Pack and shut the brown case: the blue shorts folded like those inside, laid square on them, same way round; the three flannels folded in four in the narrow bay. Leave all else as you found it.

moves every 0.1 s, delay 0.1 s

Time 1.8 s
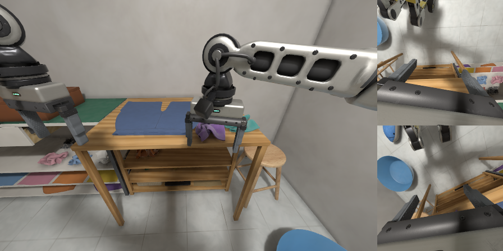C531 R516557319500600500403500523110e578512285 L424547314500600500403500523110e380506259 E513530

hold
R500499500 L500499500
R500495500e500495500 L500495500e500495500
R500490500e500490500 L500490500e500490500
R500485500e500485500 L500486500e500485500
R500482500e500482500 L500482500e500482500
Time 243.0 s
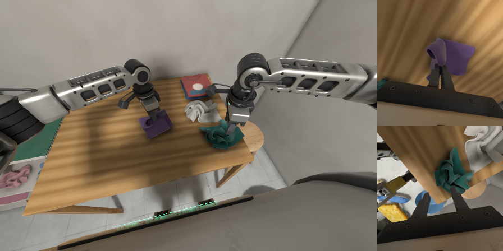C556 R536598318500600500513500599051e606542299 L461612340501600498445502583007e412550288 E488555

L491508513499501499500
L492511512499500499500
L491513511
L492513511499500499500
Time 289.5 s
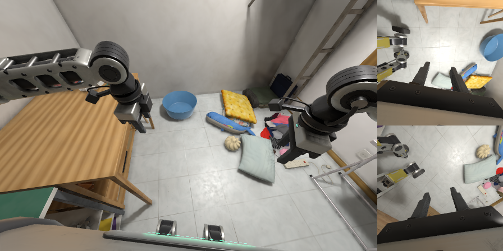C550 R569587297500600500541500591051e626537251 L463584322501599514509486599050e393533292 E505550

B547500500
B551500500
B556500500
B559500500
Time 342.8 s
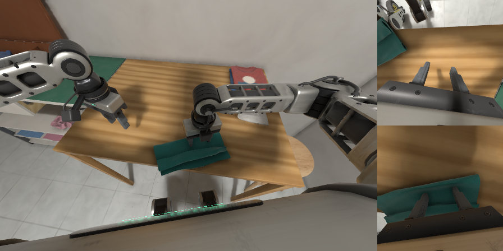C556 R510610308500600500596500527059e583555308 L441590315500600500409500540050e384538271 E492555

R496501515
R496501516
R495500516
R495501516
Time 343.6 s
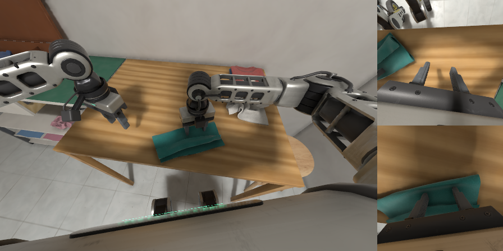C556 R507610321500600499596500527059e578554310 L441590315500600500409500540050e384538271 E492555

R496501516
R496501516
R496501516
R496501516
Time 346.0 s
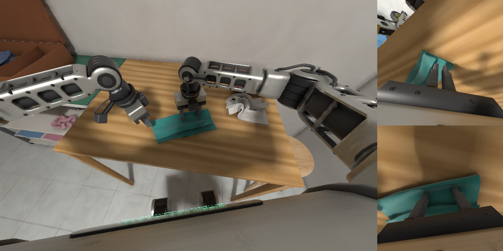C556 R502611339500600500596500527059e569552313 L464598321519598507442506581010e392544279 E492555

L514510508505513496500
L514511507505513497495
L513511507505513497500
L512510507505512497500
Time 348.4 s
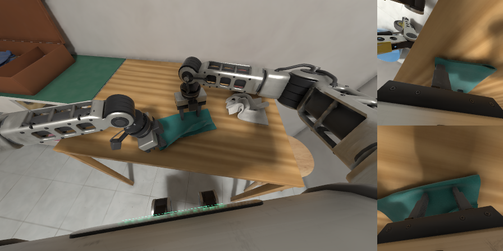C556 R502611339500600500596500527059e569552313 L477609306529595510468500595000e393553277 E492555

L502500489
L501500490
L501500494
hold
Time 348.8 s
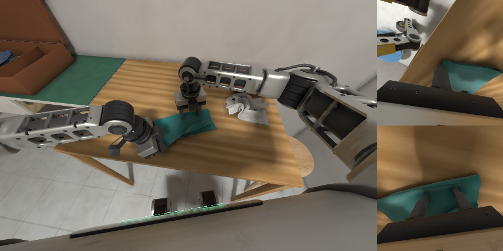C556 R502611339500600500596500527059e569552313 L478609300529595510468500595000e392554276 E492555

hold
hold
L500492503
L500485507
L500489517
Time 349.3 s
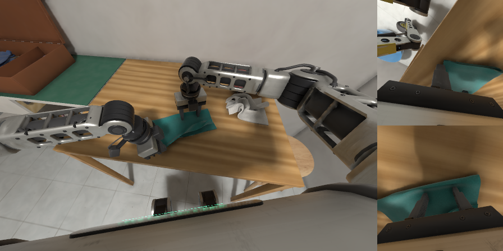C556 R502611339500600500596500527059e569552313 L478609300529595510468500595000e392553276 E492555

L499497528
L498502532
L498503529
L499506518
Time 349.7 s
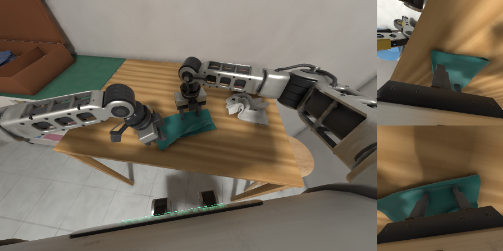C556 R502611339500600500596500527059e569552313 L477605311529595510468500595000e394552279 E492555

L500509506
L500512500e501502500
L499512500
hold
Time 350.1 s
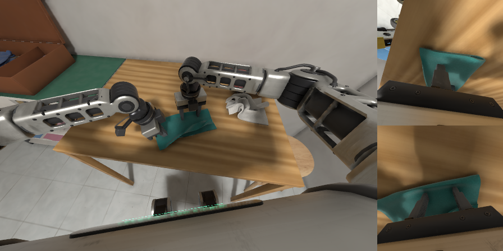C556 R502611339500600500596500527059e569552313 L477609316529595510468500595000e396552280 E492555

L500502500
hold
hold
R501494500
R504487499500500500511
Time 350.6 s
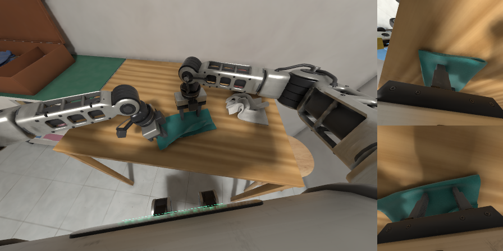C556 R502611339500600500596500527059e569552313 L477610316529595510468500595000e396553280 E492555

R518491495
R530498492
R523505493
R508508494500500500500
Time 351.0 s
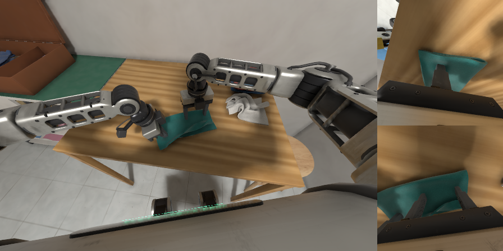C556 R509607337500600500596500526070e577551312 L477610316529595510468500595000e396553280 E492555

R502506492
R503502489
R504501487
R504501487
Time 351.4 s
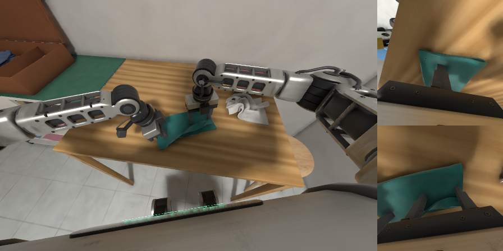C556 R512609333500600500596500526070e580552310 L477610316529595510468500595000e396553280 E492555

R504500487
R504500487
R504501487
R504501487
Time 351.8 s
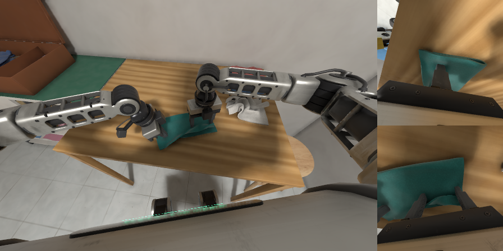C556 R514610328500600500596500526070e583552308 L477610316529595510468500595000e396553280 E492555

R504500487
R504500487
R503500486
R503500486
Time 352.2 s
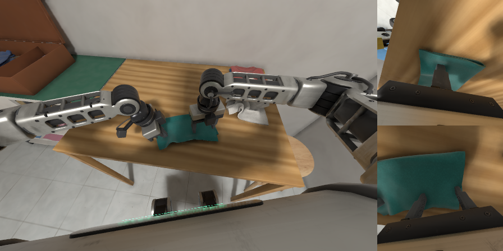C556 R515610322500600500596500526070e586553307 L477610316529595510468500595000e396553280 E492555

R504500487
R504501488
R504501487
R504498488
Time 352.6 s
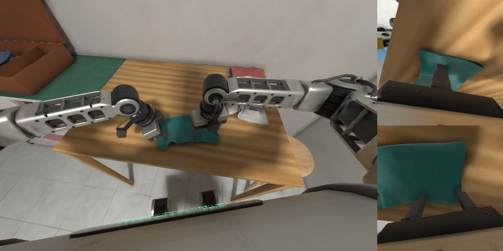C556 R517610316500600500596500526070e588553305 L477610316529595510468500595000e396553280 E492555

R503490492
R502481496
R503476499
R503477499
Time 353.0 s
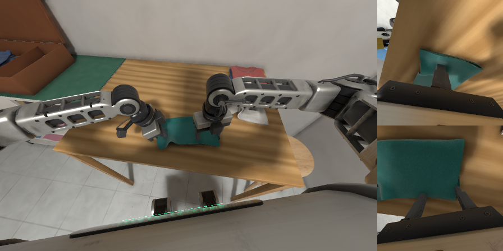C556 R518607312500600500596500526070e590552305 L477610316529595510468500595000e396553280 E492555

R502486499
hold
hold
L499489500
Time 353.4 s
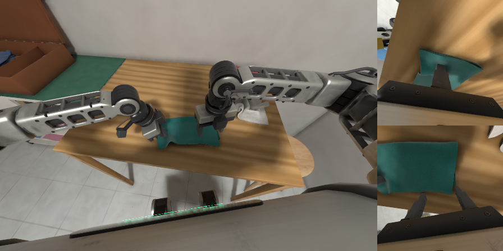C556 R519599311500600500596500526070e591549305 L477610316529595510468500595000e396553280 E492555

L495477499500501501523
L482474497500504504500
L469476495499506507540
L463477494498507509500
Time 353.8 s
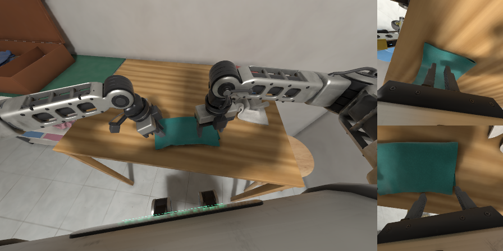C556 R519599311500600500596500526070e591549305 L473602315527596509471499596023e393548279 E492555

L465479494498507509500
L478487497499505505500
L493496499500502502500
hold
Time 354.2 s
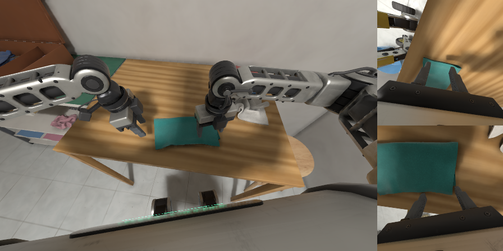C556 R519599312500600500596500526070e591549306 L460594313517598505480498598046e387541275 E492555

hold
R501501499501493500497 L502502498500500501500
R502502498501487500500 L504504496
R503502497501485499497 L505505496500500502500
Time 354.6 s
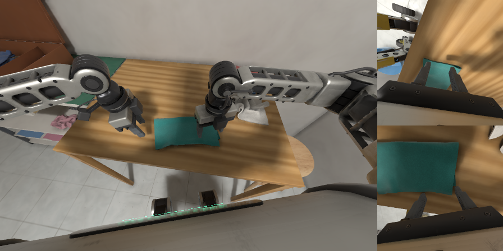C556 R519599311500600500596500528070e591549305 L460594313516599506480498598046e388541275 E492555

R503502497500484499496 L505505496500501502500
R503503497500484499500 L505504495500501502500
R503503497501484500500 L505504495500500502500
R503502497501484500500 L506505495500501502500
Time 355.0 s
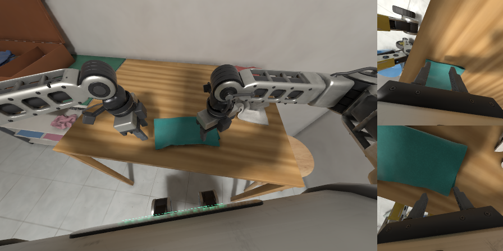C556 R521600310501600501587499550063e592549305 L462596311513599505481497598046e390542277 E492555

R503502497501484499496 L506505495500501502500
R503502497501484499500 L505504496501500502500
R503502497500484500500e504495499 L505504496501500502500
R503503497500484500500 L505504495500501502500
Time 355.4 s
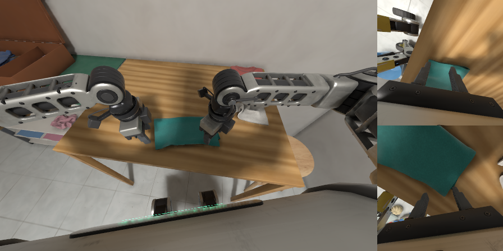C556 R522601309501600503569497572059e594548304 L465598308510599506482496598046e392544279 E492555

R503503497501484499496 L505504495500501503500
R503502497501485499500 L505505496
R503502498501485500500 L505505496500500502500
R503502498501484500500 L505504495500500502500e506497506
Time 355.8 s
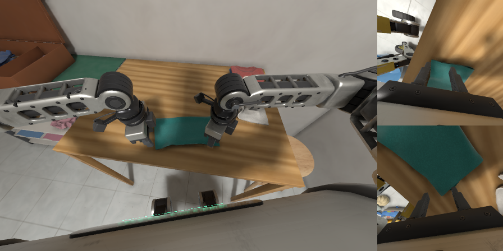C556 R523602307501600504550496587055e595547304 L467600306506600506483495598046e394545282 E492555

R503502497500484499495 L505504495500501502500e507498506
R503502497500484499500 L505504496500501502500
R503503497501484500500 L505505495500501502500
R503503497501485500500 L505504495501500502500
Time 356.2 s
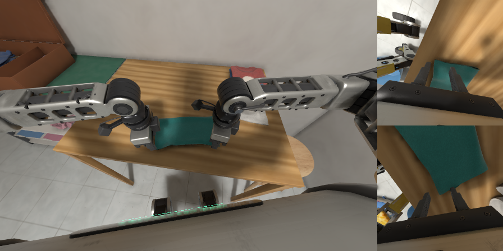C556 R525603306501600505526495596050e597546303 L469602304503600506484494599046e397545284 E492555

R503502497501485499496 L505504496501500502500
R502502497501484499500 L505505496500501502500
R502503497500485500500 L504506496500501502500
R502508498500491500500 L503509497
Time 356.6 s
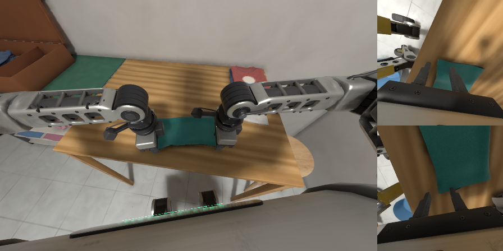C556 R526604305500600507502493600046e598546302 L471604302500600507485493599046e400546286 E492555

R501514499 L501513499
R500516500 L500516500
R500514500 L500515500
R500509500 L500508500
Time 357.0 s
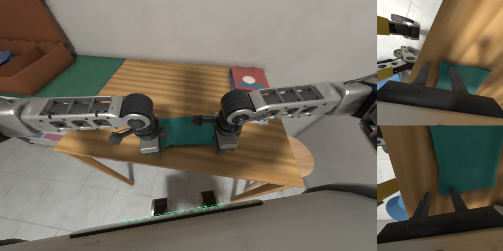C556 R526610304499600507494493600046e599548301 L472610302499600507486493599046e402549286 E492555

R500503500
hold
hold
L500501500
L500502500
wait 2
L500502499499500500500
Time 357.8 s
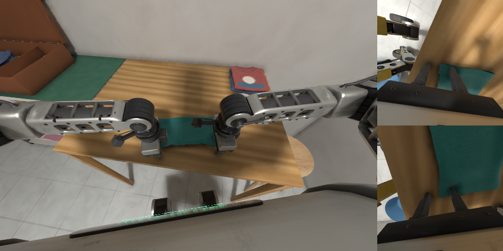C556 R526612305499600508494492600046e599549301 L472612302499600508486492599046e402550286 E492555

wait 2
R500501501499500500491 L500502501499500500491
R500501502 L499502502
R500502503500500500491 L499502503499500500482
R500501504 L499502503
R500501504499500500490 L499502503499500500490
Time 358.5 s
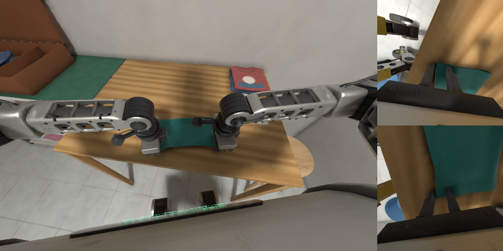C556 R526612305499600507494493600028e599549301 L472612302499600508486492599028e402550286 E492555

R500502505 L499502505
R500502504500500500491 L499502504500500500491
R500502504 L499502504
R500502503499501499495 L499502503499500500495
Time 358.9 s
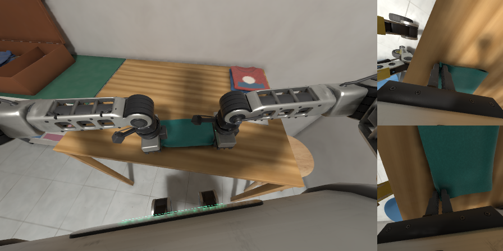C556 R526612307499600508494492600009e599548301 L472611304499600507486493599008e402550286 E492555

hold
R500501501500500500500
hold
hold
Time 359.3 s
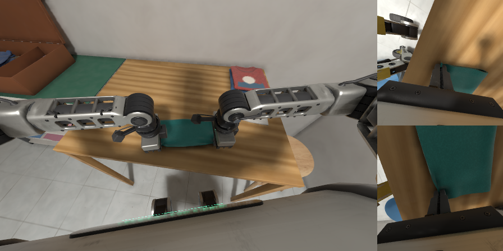C556 R526611308500600507495493600003e598548301 L472611305499600507486493599004e402550286 E492555

R501502501500500500490 L499501501
hold
hold
R503497501 L500497502502500501500
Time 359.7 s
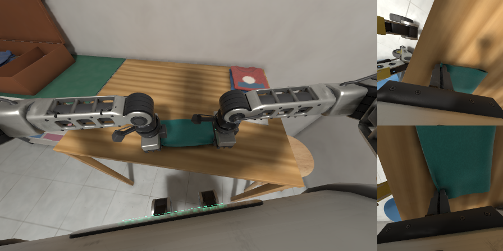C556 R526611308499600508494492600003e598548301 L472611305499600506486493599004e402550286 E492555

R505492503501501499500 L499492503503499501500
R506489503502501499500 L500489504503499501500
R505488504502500499500 L499489505503500501500
R503487510504500499500 L498488510504500501500
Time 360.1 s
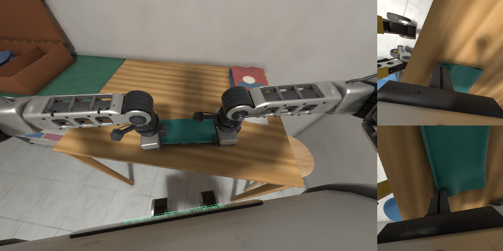C556 R527609308499600509495491599003e600547300 L472609305499600509485491598004e402548287 E492555

R501486516506500500500 L496487515506500502500
R500486518506500500500 L496486517507500502500
R500487519507500500500 L496486518507500502500
R500491520507500499500 L496491519507499502500
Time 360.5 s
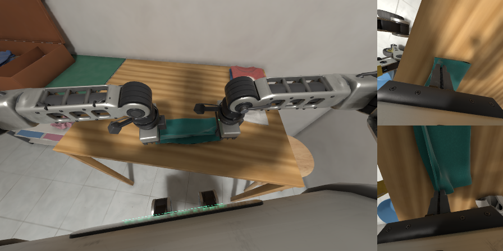C556 R528603313499599515494485599003e600544301 L471603310498599516486483598003e402545288 E492555

R500495521507501499500 L496495520507499502500
R499497521507501500500 L495497520507500502500
R499497519507500500500 L495498519506500502500
R501498512505500500500 L496499512504500501500
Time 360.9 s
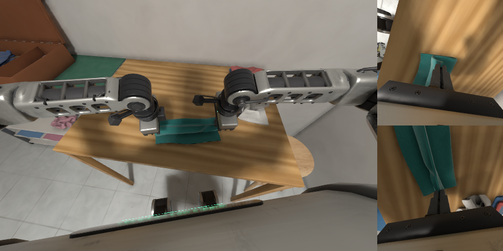C556 R527600323498597526495474596003e599543302 L470599320496596528486472595003e402543288 E492555

hold
R502500501
hold
R501499502 L498500501
